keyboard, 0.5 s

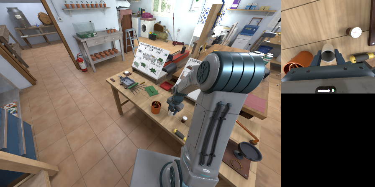R 244 613 423, 0 100 0, 60 0 -80, 41. Base. Camera 690, 0 70 71, 100 0 0

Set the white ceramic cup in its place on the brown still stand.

> d45 r75 s69 x10
